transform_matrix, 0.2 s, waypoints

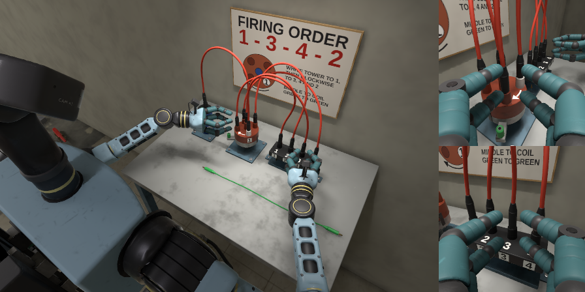R 592 -252 125, 93 36 -10, 36 -93 2, 19, tips 18 -18 131, 19 17 131, -19 17 131, -19 -18 131. L 583 25 162, 56 -82 -10, -83 -56 -5, 20, tips 18 18 131, 19 -18 131, -19 -18 131, -19 18 131. Base. Camera -7 -402 799, 54 44 -72, 57 -82 -7
right matrix: 0.084 0.361 0.929 0.592 0.059 -0.932 0.357 -0.252 0.995 0.025 -0.100 0.125; gripper: 0.019; thumb: 0.018 -0.018 0.131; index: 0.019 0.017 0.131; middle: -0.019 0.017 0.131; ring: -0.019 -0.018 0.131
left matrix: 0.016 -0.830 0.557 0.583 -0.109 -0.555 -0.825 0.025 0.994 -0.048 -0.100 0.162; gripper: 0.020; thumb: 0.018 0.018 0.131; index: 0.019 -0.018 0.131; middle: -0.019 -0.018 0.131; ring: -0.019 0.018 0.131
base: 0.000 0.000 0.000

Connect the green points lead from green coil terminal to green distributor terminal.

right matrix: 0.224 0.547 0.807 0.564 0.208 -0.835 0.509 -0.276 0.952 0.053 -0.301 0.119; gripper: 0.020; index: 0.019 0.018 0.131; middle: -0.019 0.018 0.130
left matrix: 0.069 -0.880 0.470 0.563 -0.288 -0.469 -0.835 0.032 0.955 -0.078 -0.286 0.153; gripper: 0.019; thumb: 0.018 0.017 0.131; index: 0.019 -0.018 0.132; middle: -0.019 -0.018 0.132
